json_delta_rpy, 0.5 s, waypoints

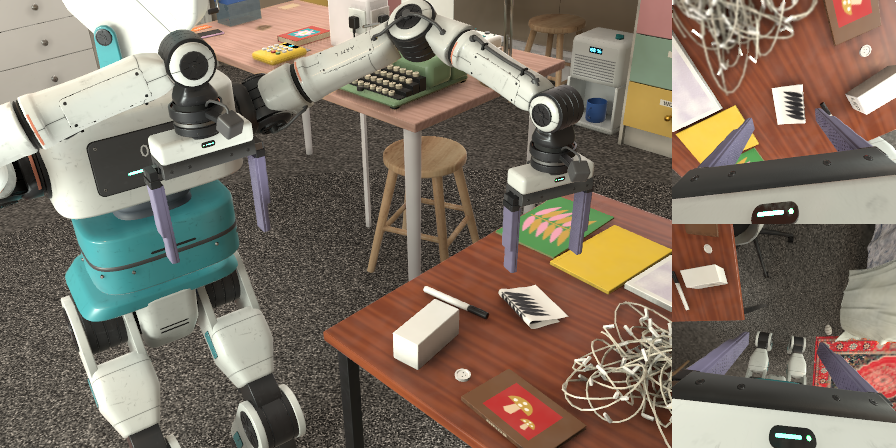R 373 9 1006, 0 0 -100, 0 -100 0, 128. L 509 514 850, 0 0 -100, -19 -98 0, 115. Camera 1219 -261 1524, -76 41 -51, 51 86 -7

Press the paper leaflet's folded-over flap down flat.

{"right": {"position": {"x": 0.2, "y": 0.0, "z": -0.1}}, "left": {"position": {"x": 0.3, "y": 0.0, "z": 4.4}, "rotation": {"roll": -0.4, "pitch": 0.3, "yaw": 0.0}, "grip": 1.00}}
